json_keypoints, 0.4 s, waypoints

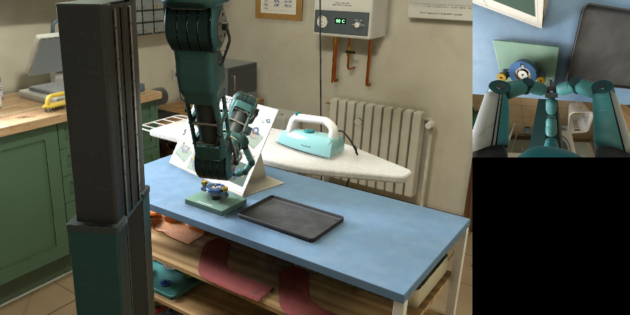R 89 430 107, 1 -1 -100, 58 -81 1, 19, tips 0 -17 136, 16 9 136, -16 9 136. Base. Camera 307 -1081 691, -13 94 -32, 99 14 1
{"arm": {"points": [88.5, 430.6, 227.3, 77.7, 445.8, 107.2, 100.5, 414.2, 107.5], "thumb": [0.0, -17.3, 136.2], "index": [15.6, 9.0, 136.3], "middle": [-15.6, 9.0, 136.4]}, "base": [0.0, 0.0, 0.000]}

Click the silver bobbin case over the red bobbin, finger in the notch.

{"arm": {"points": [37.5, 461.0, 205.6, 31.8, 471.2, 85.6, 43.4, 450.1, 85.7], "thumb": [0.0, -12.4, 133.1], "index": [7.6, 4.0, 131.3], "middle": [-7.6, 4.0, 130.4]}, "base": [-0.1, 0.0, 0.000]}
